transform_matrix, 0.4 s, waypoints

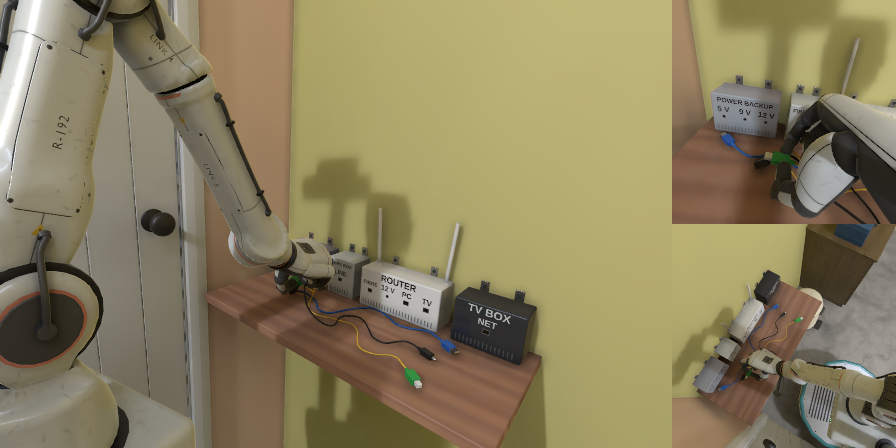R 614 4 869, 40 36 -85, 88 -42 24, 2, tips 23 50 154, 27 82 157, 9 64 88, -14 62 79, -32 59 72. Base. Camera -111 -432 1228, 88 41 -23, 44 -90 5
matrix: 0.271 0.877 0.397 0.614 0.835 -0.419 0.356 0.004 0.478 0.235 -0.846 0.869; gripper: 0.002; thumb: 0.023 0.050 0.154; index: 0.027 0.082 0.157; middle: 0.009 0.064 0.088; ring: -0.014 0.062 0.079; little: -0.032 0.059 0.072
base: 0.000 0.000 0.000

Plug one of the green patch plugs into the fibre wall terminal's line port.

matrix: 0.495 0.743 0.450 0.617 0.723 -0.640 0.262 -0.005 0.483 0.196 -0.854 0.870; gripper: 0.000; thumb: 0.027 0.073 0.142; index: 0.030 0.059 0.143; ring: -0.015 0.062 0.079; little: -0.031 0.059 0.072
